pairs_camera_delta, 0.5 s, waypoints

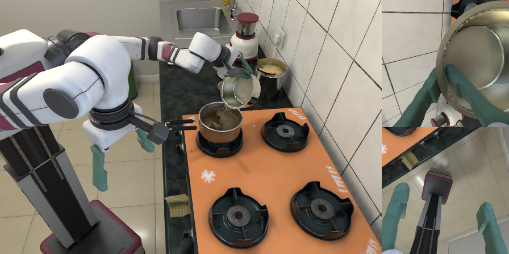R -123 67 530, 0 71 70, -63 54 -55, 100. L 194 -188 988, 76 29 58, -51 82 26, 2. Camera 834, 0 -71 -70

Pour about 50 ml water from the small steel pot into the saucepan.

R: position x=-1 y=+0 z=+0 rotation rx=+0.0 ry=+0.1 rz=-0.1 | L: position x=-8 y=+1 z=-5 rotation rx=+3.1 ry=+3.8 rz=-4.5 grip=-2
